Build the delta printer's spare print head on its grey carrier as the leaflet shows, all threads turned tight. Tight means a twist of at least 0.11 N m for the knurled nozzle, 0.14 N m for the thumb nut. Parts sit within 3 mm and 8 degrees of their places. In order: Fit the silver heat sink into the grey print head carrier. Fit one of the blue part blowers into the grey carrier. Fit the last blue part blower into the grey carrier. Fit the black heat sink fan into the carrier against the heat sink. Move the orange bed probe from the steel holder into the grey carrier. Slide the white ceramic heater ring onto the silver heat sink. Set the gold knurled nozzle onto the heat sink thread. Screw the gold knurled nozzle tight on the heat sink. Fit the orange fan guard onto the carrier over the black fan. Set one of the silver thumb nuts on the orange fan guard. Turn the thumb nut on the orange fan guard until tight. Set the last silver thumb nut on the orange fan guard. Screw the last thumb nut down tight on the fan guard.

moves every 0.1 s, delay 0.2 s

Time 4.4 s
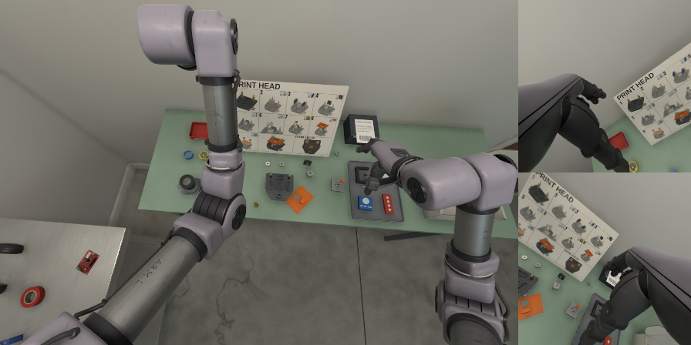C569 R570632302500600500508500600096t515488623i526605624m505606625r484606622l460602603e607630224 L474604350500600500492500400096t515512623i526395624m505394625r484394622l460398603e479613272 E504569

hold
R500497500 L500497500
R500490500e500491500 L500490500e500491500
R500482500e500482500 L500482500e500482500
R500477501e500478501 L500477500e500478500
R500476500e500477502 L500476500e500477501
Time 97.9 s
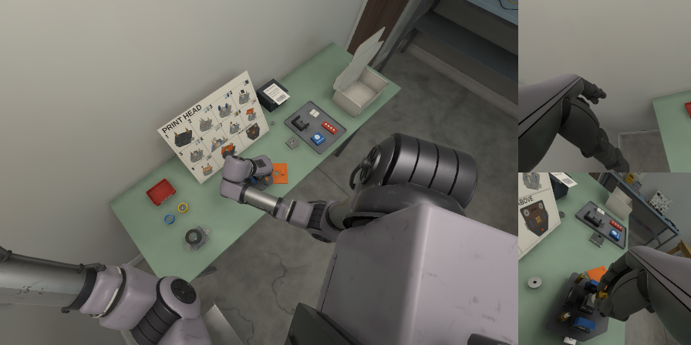C568 R502705336500600500583500556010t515534624i522559625m505560625r488543556l472540551e547654275 L384605251500600500591500459096t515512623i526395624m505394625r484394622l460398603e458614230 E434568

R500500500500503500500t500503499i500499499m500498499r500499500
R500500500500506500500t500500499i500500499m500501500
R500500500500505500500i500501500
R500499500500503500500t501500500i500501500m500501500
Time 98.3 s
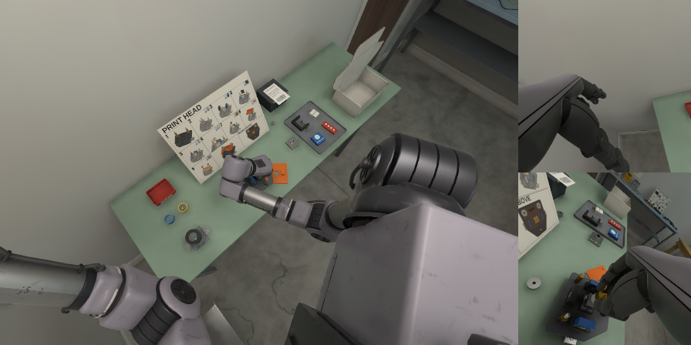C568 R502705336500600500585500552013t514532624i522560625m505561625r488542556l472540551e546654275 L383605251500600500591500459096t515512623i526395624m505394625r484394622l460398603e458614230 E434568

Rt501500500i500501500
R500499500500497500500t500498500i500503500m500503500
R500500500500477500500t500494500i501506501m500506500r500499503l500499502
R500501500500456500500i501506501r500499505l500498505
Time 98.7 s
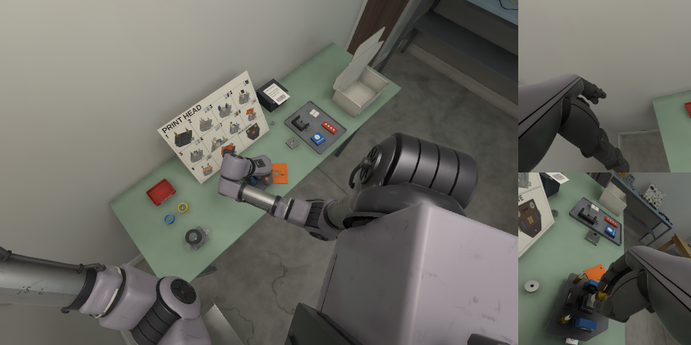C568 R502705336500600500586500551016t515531624i522561625m505562625r488542556l472540551e546654275 L383605251500600500591500459096t515512623i526395624m505394625r484394622l460398603e458614230 E434568

R501502499500447500500r500498506l501498506
R500500499500445500500i500502500r500499506l500499505
R500499499500444500500r500499505l500500504
R501500499500445501500
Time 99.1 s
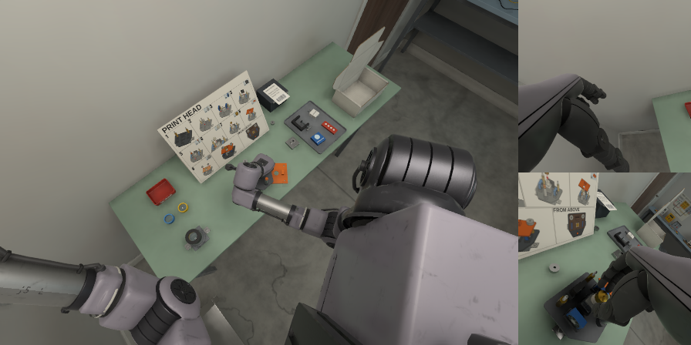C568 R501705336501600499531501595027t515526624i522567626m505568626r489540563l473538557e562653267 L383605251500600500591500459096t515512623i526395624m505394625r484394622l460398603e458614230 E434568

R501500500500445501500
R501499500500445501500
R500499500500445501500
R500500499500445501500
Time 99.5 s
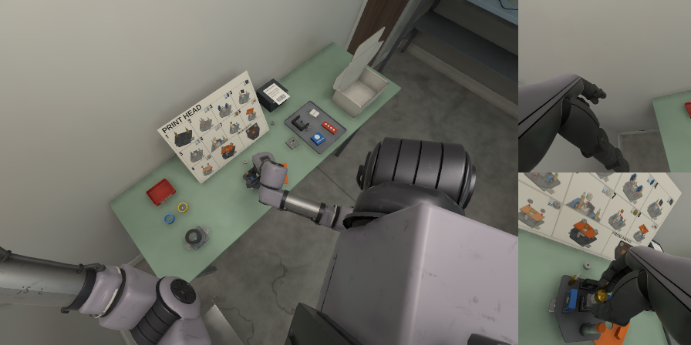C568 R502705336502600499451501587027t515526624i522568626m505568626r489540566l473538559e582647273 L384605251500600500591500459096t515512623i526395624m505394625r484394622l460398603e458614230 E434568

R501499500499445501500
R501499500499444501500
R500499500499446501500
R500499499499445501500
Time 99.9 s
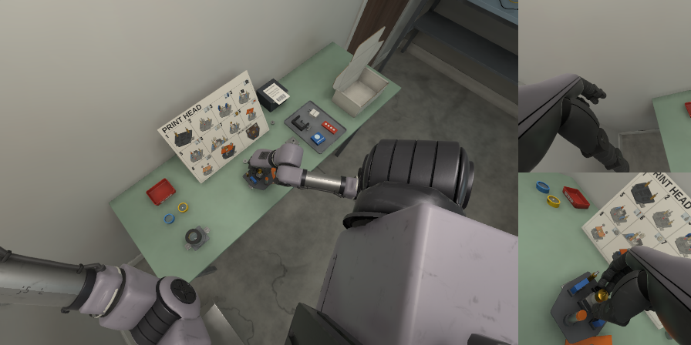C568 R502705336502600501403501523027t515526624i522568626m505568626r489540566l473538559e596637297 L384605251500600500591500459096t515512623i526395624m505394625r484394622l460398603e458614230 E434568

R500499500499445500500
R500499501498446500500
R499499500498444500500
R500498500498445500500
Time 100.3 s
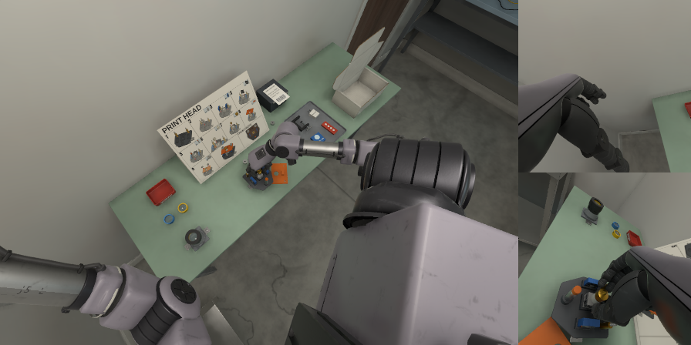C568 R502706336501600502417502445027t515526624i522568626m505568626r489540566l473538559e589631318 L383605251500600500591500459096t515512623i526395624m505394625r484394622l460398603e458614230 E434568

R500499499498445500500
R500499500499449500500
R499499500499468499500
R499499499499487499500
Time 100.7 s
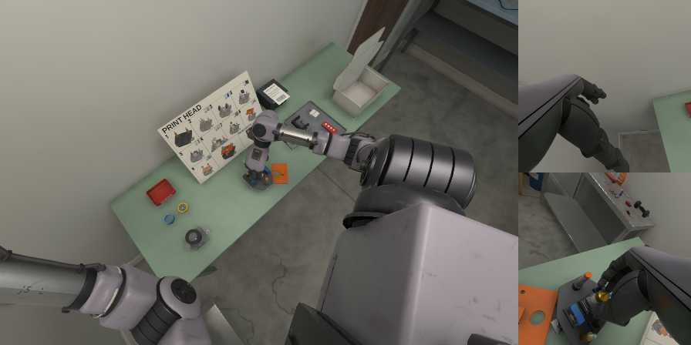C568 R502705336499600501482501402027t515526624i522568626m505568626r489540566l473538559e570640318 L383605251500600500591500459096t515512623i526395624m505394625r484394622l460398603e458614230 E434568

hold
R501500500500500499500
Rt500502500i500497500m500498500
Rt500505500i499494500m500494500
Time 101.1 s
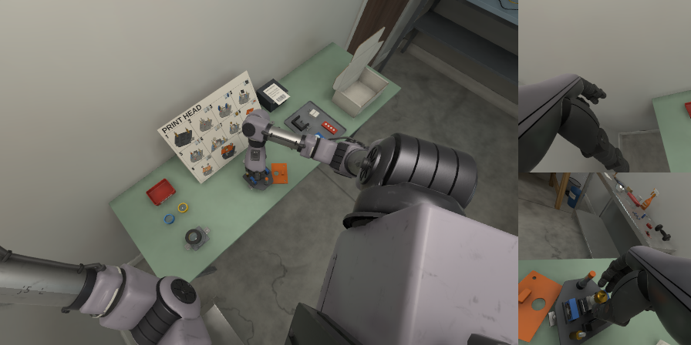C568 R502705336500600500493500400027t515526624i522568626m505568626r489540566l473538559e565641317 L383605251500600500591500459096t515512623i526395624m505394625r484394622l460398603e458614230 E434568

hold
Rt500505500i499494500m500494500
Rt500504500i499494500m500494500
Rt500504500i499494500m500494500
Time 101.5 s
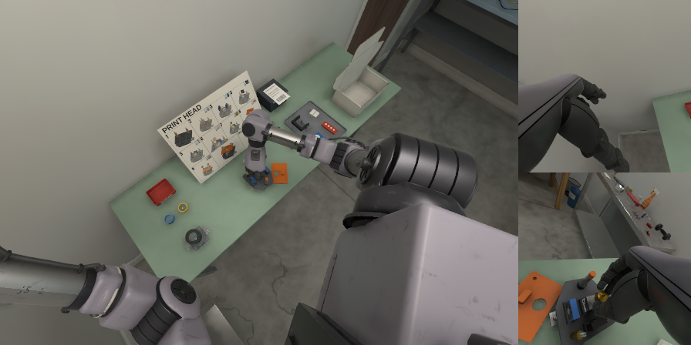C568 R502705336500600500493500400016t515530624i522562626m505562626r489540566l473538559e565641317 L383605251500600500591500459096t515512623i526395624m505394625r484394622l460398603e458614230 E434568

Rt500501499i500498499m500499499
Rt501508498i500496498m500497498l500500499
Rt501515495i500494497m500495496r500500497l500500497
Rt502519494i499491497m500492496
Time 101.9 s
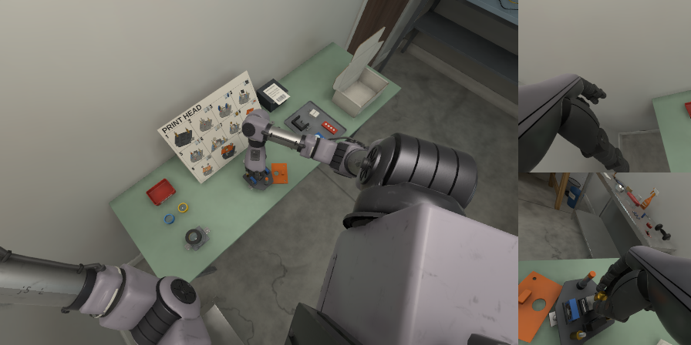C568 R502705336500600500493500400013t515531624i521559625m505559625r489540566l473538559e565641317 L383605251500600500591500459096t515512623i526395624m505394625r484394622l460398603e458614230 E434568

R499500500500504500500t502517494r500500497
R499500500500522500500t502516495r500500497l500500498
R501501500501542500500t501511497i500494498m500494498l500500498
R502501500501552500500r500500497l500500498
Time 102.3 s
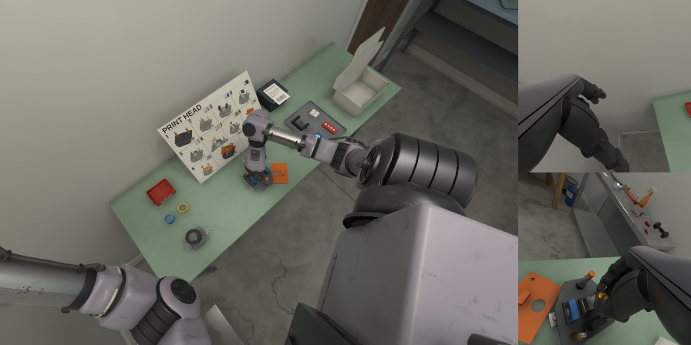C568 R502705336500600500479500402010t515533624i521558625m505559625r489540562l473538556e569640318 L383604251500600500591500459096t515512623i526395624m505394625r484394622l460398603e458614230 E434568

R500501500500554501500t502513496i499493498m500493497r500501497l500501498
R500501500500554501500t502516495m500492497l500501498
R500501500500555501500i499492497r500501498l500501498
R500501499500555501500r500501498l500501498
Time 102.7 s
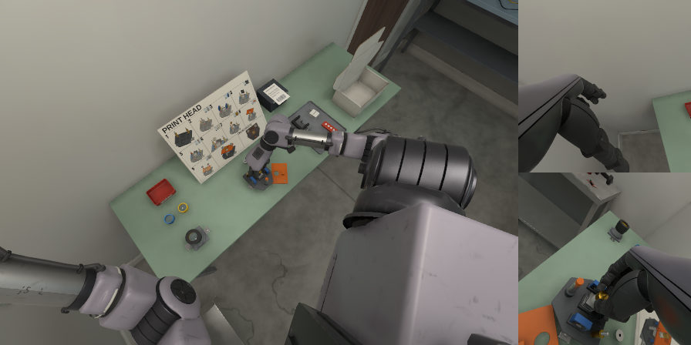C568 R502705336501600500416501446011t514533624i521558625m505559625r488541558l473539553e589631318 L383605251500600500591500459096t515512623i526395624m505394625r484394622l460398603e458614230 E434568

R500501499501554501500t503516495m500491496
R500501500501555500500
R500501500501555500500r500501499l500501499
R500501500501555500500
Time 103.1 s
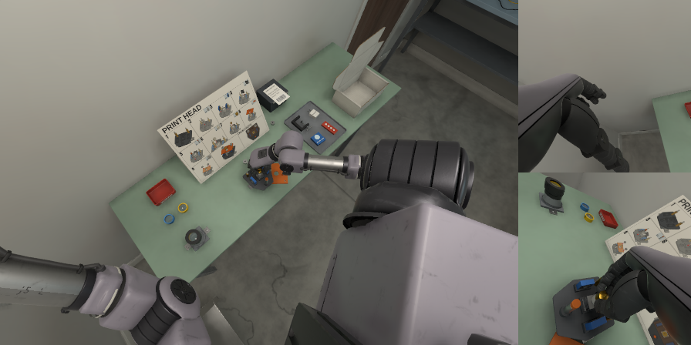C568 R502705336501600499403501524010t515533624i521557625m505559625r488542556l472540551e596637298 L384605251500600500591500459096t515512623i526395624m505394625r484394622l460398603e458614230 E434568

R500501499501555500500
R500501500501554499500
R500501500501555499500
R499501500501555499500
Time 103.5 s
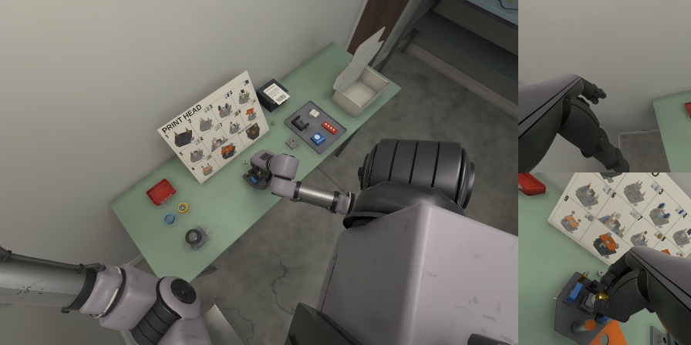C568 R502705336500600498450501587010t515533624i521557625m505559625r488543556l472541551e584647274 L383605251500600500591500459096t515512623i526395624m505394625r484394622l460398603e458614230 E434568

R500501500501554499500
R500501500501555499500
R500501500500554499500
R500500500500554499500
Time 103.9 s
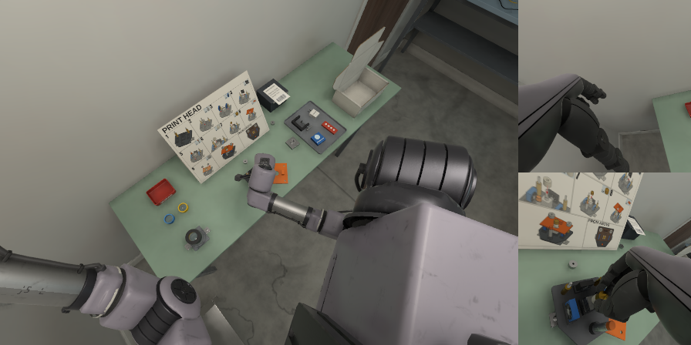C568 R502706336499600500529501596010t515533624i521557625m505559625r488543556l472541551e563652267 L383605251500600500591500459096t515512623i526395624m505394625r484394622l460398603e458614230 E434568

R501500500500550498500
R500500499500532498500
R500500499499512499500
R501500499
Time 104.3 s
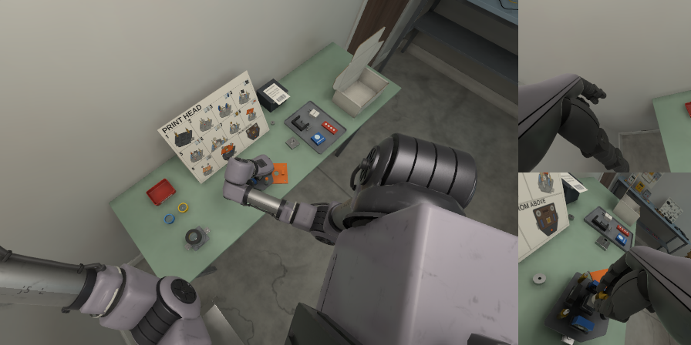C568 R502706336499600501582500557010t515533624i521557625m505559625r488543556l472541551e547654274 L383605251500600500591501459096t515512623i526395624m505394625r484394622l460398603e458614230 E434568

hold
hold
R500500500500503499500t502510497i500496499m500495498
R500500500500505500500t500502500i500499500m500499500
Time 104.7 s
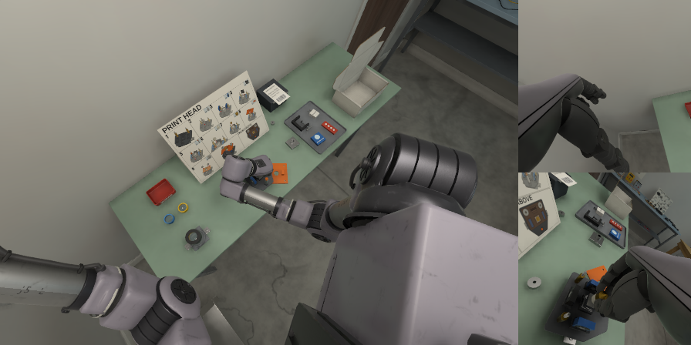C568 R502706336500600500583501555010t515533624i521557625m505559625r488543556l472541551e547654275 L383605251500600500591500459096t515512623i526395624m505394625r484394622l460398603e458614230 E434568

R500500500500505500500t500499500i500501500m500501500
R500499500
R499499500500502500500t500500499i500501500m500501500
R500499500500497500500t500499500i500501500
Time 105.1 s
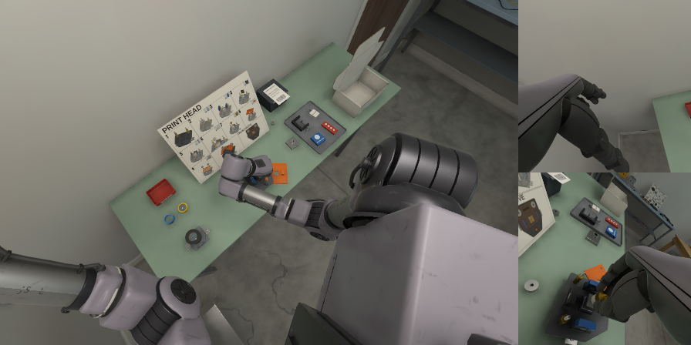C568 R502705336500600500587500550014t514531624i521559625m505560625r488543556l472541551e546654276 L383605251500600500591500459096t515512623i526395624m505394625r484394622l460398603e458614230 E434568

R500500500500477500500t500496500i500504500m500504500
R500501499500457500500t501493500i501508500m500507500r500499504l500498503
R501501499500447500500t501495500r500499505l500499504
R500500500500444501500t500499500r500499505l500499504
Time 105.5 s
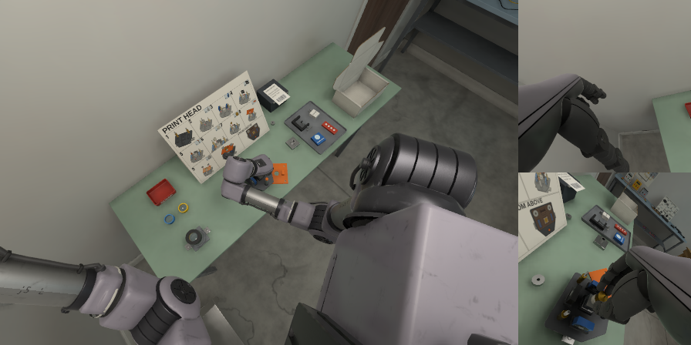C568 R502705336500600499567500574021t515527624i522563625m505564625r488542556l472540551e552654271 L384605251500600500591500459096t515512623i526395624m505394625r484394622l460398603e458614230 E434568

R500500500500444501500t500501500i500502500r500499506l500499505
R500500499501445501500r500499505
R501500499501446501500r500499504l500499504
R501500499500445501500
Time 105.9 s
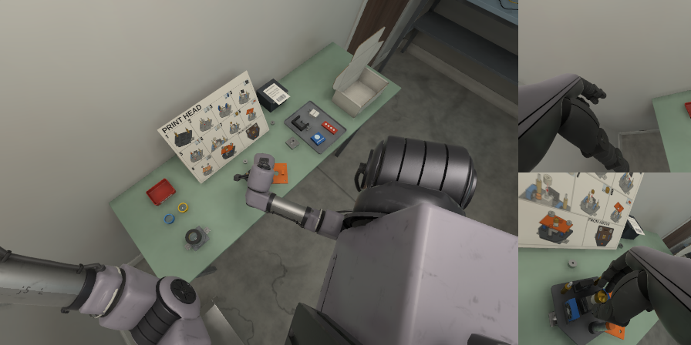C568 R501706336501600499490501599027t515526624i522568625m505568626r489541564l473538557e572651267 L383605251500600500591500459096t515512623i526395624m505394625r484394622l460398603e458614230 E434568

R501499500500444501500
R500499500499444501500
R500499500499445501500
R500499500499445501500
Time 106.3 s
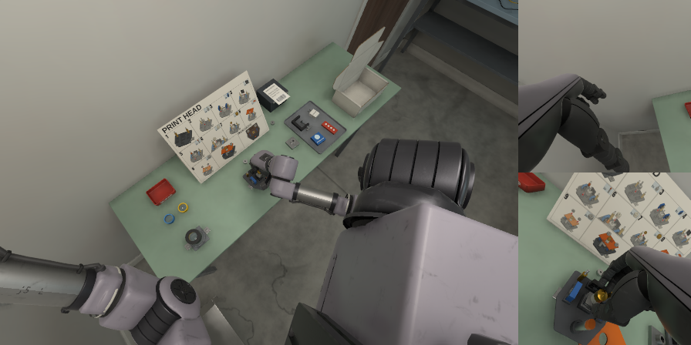C568 R502706336502600500420501560027t515526624i522568625m505568626r489540566l473538560e591643283 L384605251500600500591500459096t515512623i526395624m505394625r484394622l460398603e458614230 E434568

R501499500499444501500
R500499500499445501500
R500499500499445500500
R500498500499445500500
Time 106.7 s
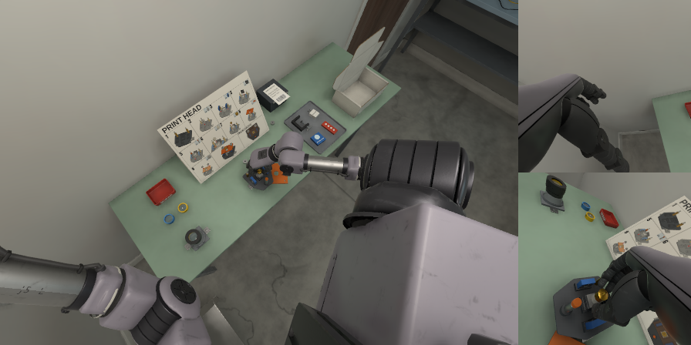C568 R502706336501600501402501483027t515526624i522568625m505568626r489540566l473538560e595632310 L384605251500600500591500459096t515512623i526395624m505394625r484394622l460398603e458614230 E434568

R500498500498444500500
R500499500498444500500
R499499500498445500500
R499499500499448499500
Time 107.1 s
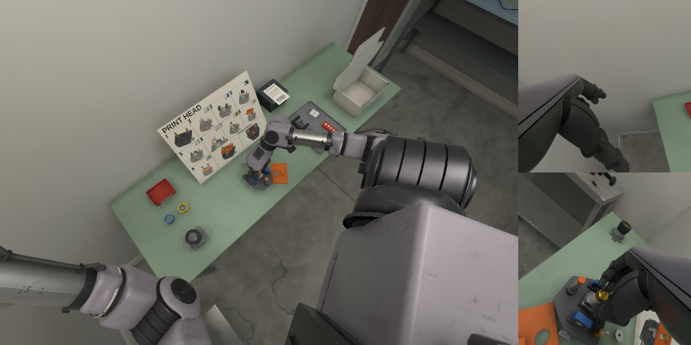C568 R502706336500600501446501416027t515526624i522568625m505568626r489540566l473538560e580635320 L383605251500600500591500459096t515512623i526395624m505394625r484394622l460398603e458614230 E434568

R499499499499468499500
R500499499499488499500
hold
hold
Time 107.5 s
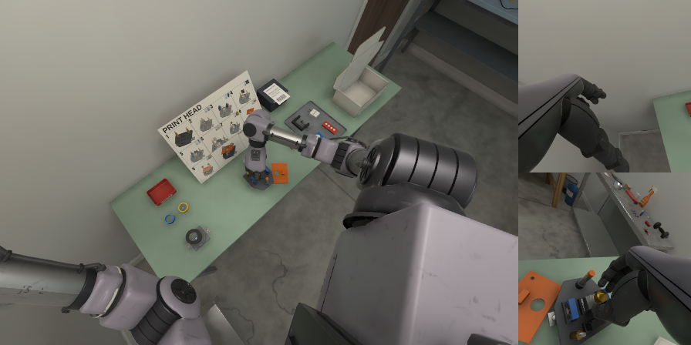C568 R502705336500600500492500400027t515526624i522568625m505568626r489540566l473538560e566641317 L384605251500600500591500459096t515512623i526395624m505394625r484394622l460398603e459614230 E434568

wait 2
Rt500503500i500497500m500496500
Rt500505500i500495500m500494500
Rm500494500
Rt500504500i500495500m500494500
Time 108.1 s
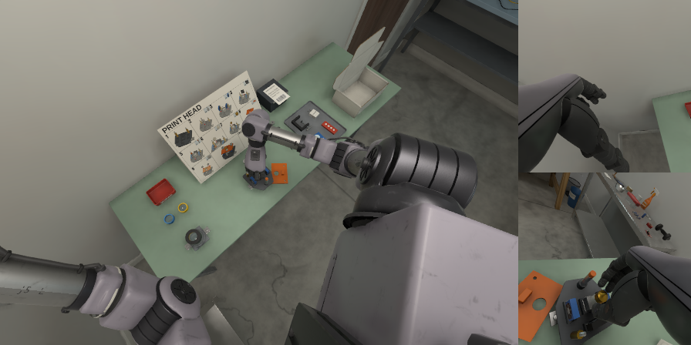C568 R502705336500600500493500400024t515527624i522566625m505566626r489540566l473538560e565641317 L383605251500600500591500459096t515512623i526395624m505394625r484394622l460398603e458614230 E434568

Rt500504500i500495500m500494500
Ri500495500m500494500
Rt500499500i499495500m500499499
Rt500504499i500498499m500497498
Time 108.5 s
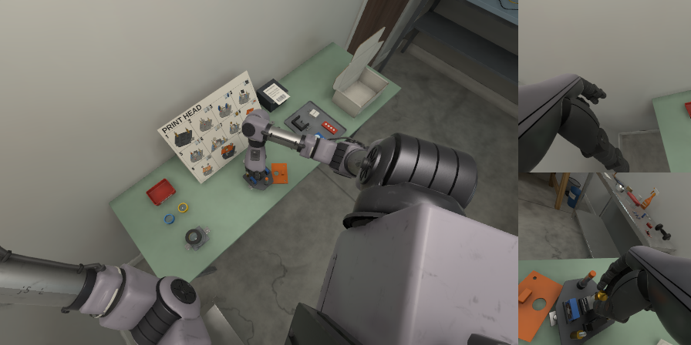C568 R502705336500600500493500400014t515531625i522560626m505559626r489540566l473538560e565641317 L383605251500600500591500459096t515512623i526395624m505394625r484394622l460398603e458614230 E434568

Rt501512497i500496498m500494497r500500498l500500498
Rt502518495i500495498m500492497r500500497
R500501500500512500500t501513496i500495498m500494497l500500497
R500501500501534500500m500493497r500500497
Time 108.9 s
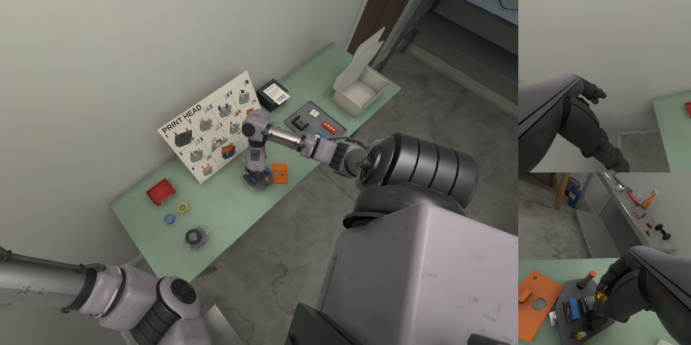C568 R502705336500600500493500400012t515532624i521559625m505558626r489540565l473538559e565641317 L383605251500600500591500459096t515512623i526395624m505394625r484394622l460398603e458614230 E434568

R501501500501548500500t501512496i500494498r500500497l500500498
R500501499500553500500t501514495m500491496l500500498
R500501500500554501500t502516495i499494498r500500497l500500498
R500501500500555501500t502517495i499493498m500490496l500500498
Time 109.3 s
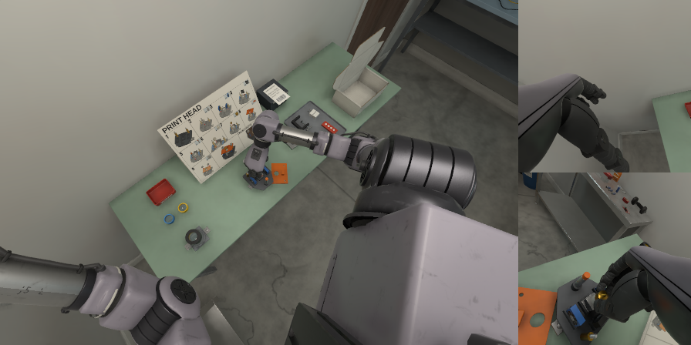C568 R502706336501600501444502417011t515533624i521558625m505559626r489540561l473538556e582634320 L384605251500600500591500459096t515512623i526395624m505394625r484394622l460398603e458614230 E434568

R501501499500554501500r500501497l500501498
R500501499501554501500l500501498
R500501499501555501500
R500502499501555500500r500501499l500501498
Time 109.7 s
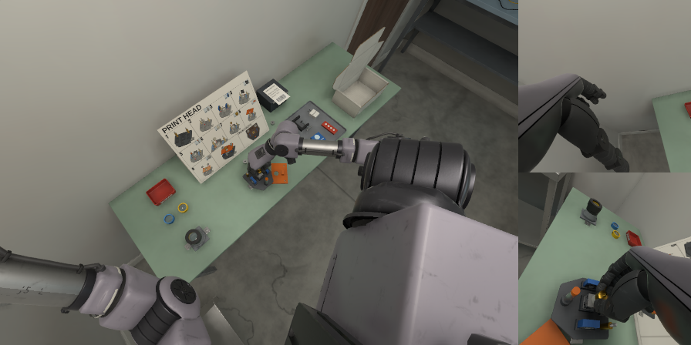C568 R502705336501600500401501483010t515533624i521558625m505559626r488541558l473538553e596633307 L383605251500600500591500459096t515512623i526395624m505394625r484394622l460398603e458614230 E434568

R500501500501554500500
R500501500501553500500
R500502500501554499500r500501499l500501499
R499501500501554499500
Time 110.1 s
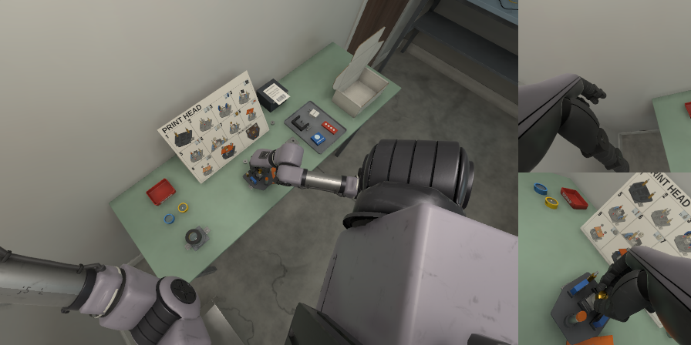C568 R502705336500600499420501561010t515533624i521558625m505558626r488542556l472540551e590644281 L383605251500600500591500459096t515512623i526395624m505394625r484394622l460398603e458614230 E434568

R500501500501554499500
R500501500501555499500
R500501500501554499500
R500501500500554499500
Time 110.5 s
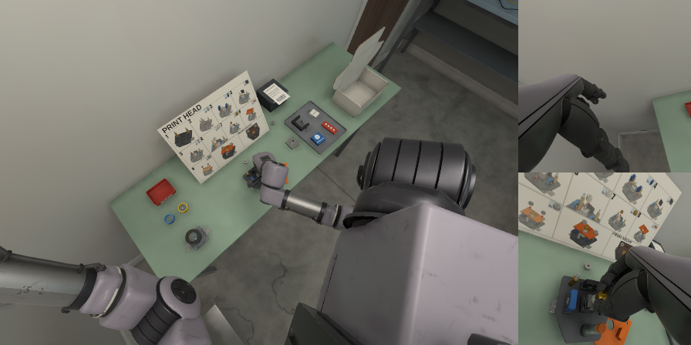C568 R502706336499600499489501599010t515533624i521558625m505559626r488543556l472540550e571651267 L383605251500600500591500459096t515512623i526395624m505394625r484394622l460398603e458614230 E434568

R500501500500555499500
R500501499500554498500
R500500499500543498500
R500500499500521499500
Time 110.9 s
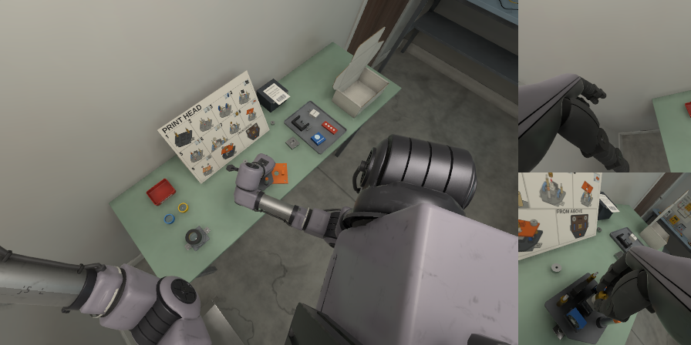C568 R502706336499600500564501577010t514533624i521557625m505559626r488543556l472540550e551654272 L384605251500600500591500459096t515512623i526395624m505394625r484394622l460398603e459614230 E434568

R501500499t505517494i500495498m500489495
R501500499499501499500
hold
R500500500
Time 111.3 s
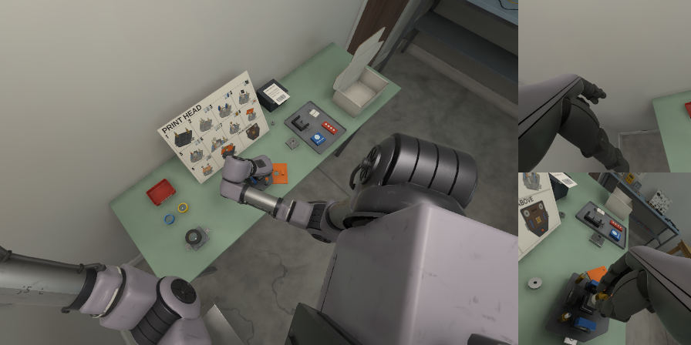C568 R502706336500600500583500556010t513533624i521557625m505559626r488543556l472540550e547654275 L384605251500600500591500459096t515512623i526395624m505394625r484394622l460398603e458614230 E434568

R500500500500502500500t503508498i500497499m500494498
R500500500500504500500t499500500i500499500m500499500
R500500500500505500500t500499500i500501500m500501500
R500500500500504500500
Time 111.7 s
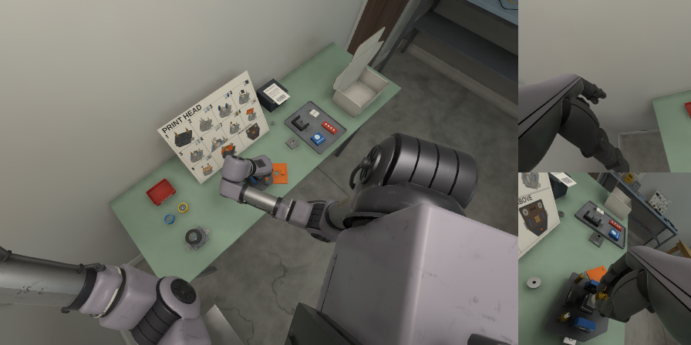C568 R502706336500600500584500554011t513532624i521557625m505559626r488543556l472540550e546654275 L383605251500600500591500459096t515512623i526395624m505394625r484394622l460398603e458614230 E434568

R500499500500503500500t501500500i500502500m500501500
Rt501500500m500501500
R500499500500489501500t501496500i501506500m500505499r500500501
R500500500500468501500t502493500i501508500m500508499r500498505l500499504
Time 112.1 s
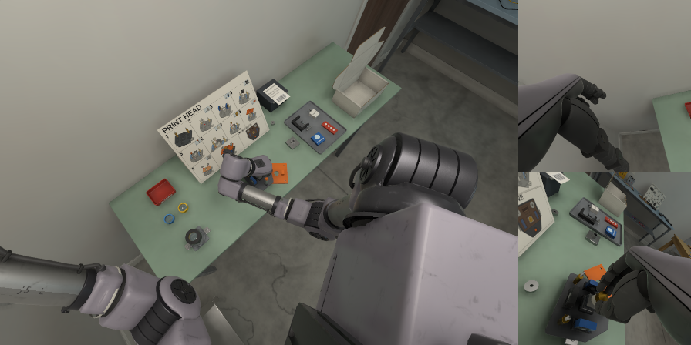C568 R502705336500600500587500549015t513530624i522559625m505561627r488543556l472540550e545654276 L383605251500600500591500459096t515512623i526395624m505394625r484394622l460398603e458614230 E434568

R500502499500454500500m500506499r500497506l500499505
R500501499500449500500t501498500r500498507l500499505
R500500499500449500500r500499505l500499504
R501500499500448500500r500500504l500499504
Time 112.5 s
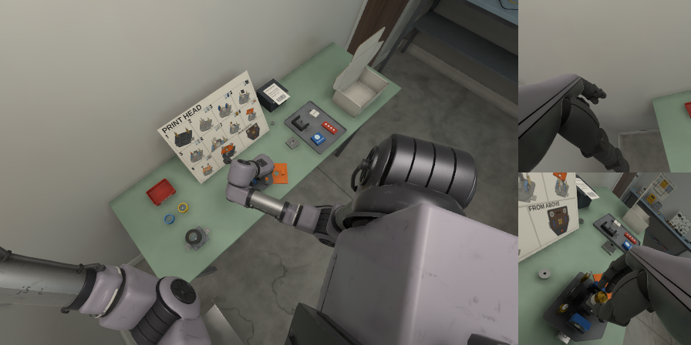C568 R502706336500600499553500585028t514524624i522567625m505568625r489540561l472539554e558653268 L384605251500600500591500459096t515512623i526395624m505394625r484394622l460398603e458614230 E434568

R500500499501459501500t500501500i500501500l500499503
R500499500501480501500l500499502
R499499500500495501500
hold
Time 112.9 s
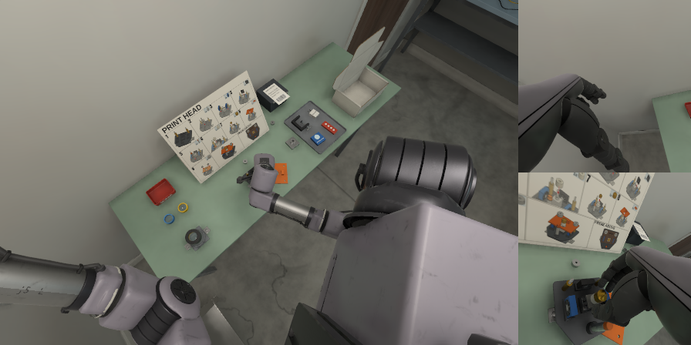C568 R502706336501600500491500600028t515525624i522568625m505568625r489540565l473538559e572650267 L384605251500600500591500459096t515512623i526395624m505394625r484394622l460398603e458614230 E434568

hold
Rt500504500i500498500m500497500
Rt500505500i500496500m500495500
Rt500505500m500495500
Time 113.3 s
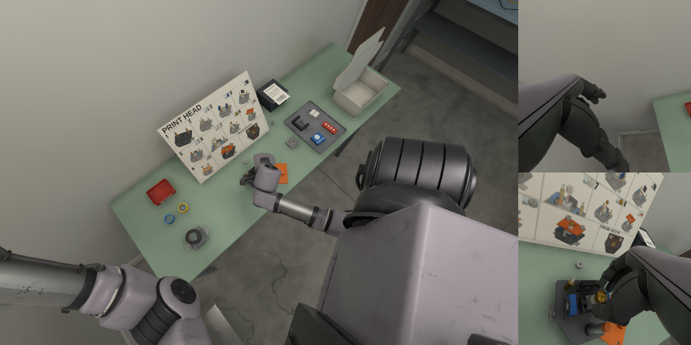C568 R501705336500600500490500600026t515526624i522568625m505568625r489540566l473538559e572650267 L383605251500600500591500459096t515512623i526395624m505394625r484394622l460398603e458614230 E434568

Rt500504500i500496500m500495500
Rt500504500i500496500m500495500
Rt500504500i500496500m500495500
Rt500499500i500496500m500495500
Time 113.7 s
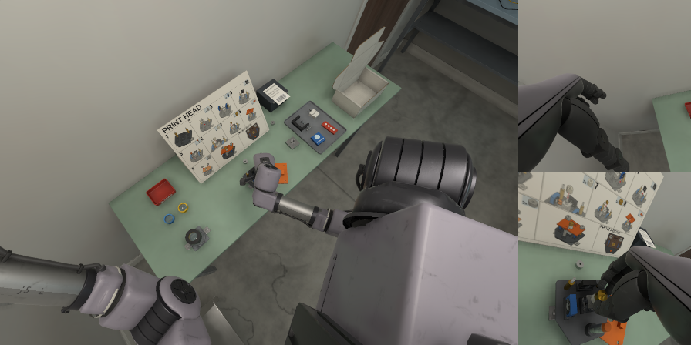C568 R501705336500600500490500600015t515532624i522563625m505561625r489540566l473538559e572650267 L383605251500600500591500459096t515512623i526395624m505394625r484394622l460398603e458614230 E434568

Ri500496501m500500499
Rt500500499i500496500m500501499
Rt500503500i500499500m500499500
Rt501514496i500495497m500493498r500500499l500500499
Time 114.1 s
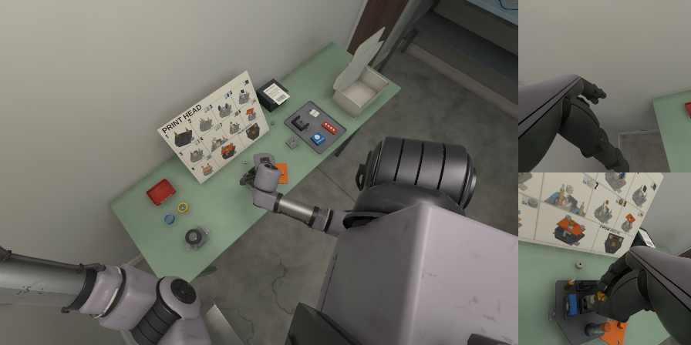C568 R501705336500600500490500600015t515530625i521559626m505560625r489540566l473538559e572650267 L383605251500600500591500459096t515512623i526395624m505394625r484394622l460398603e458614230 E434568

Rt502522493i499491496m500489496r500500497l500500497
Rt503524492i499489496m500489495
R500500500t503522492m500489495r500500497
R500501500500504500500r500500497l500500498
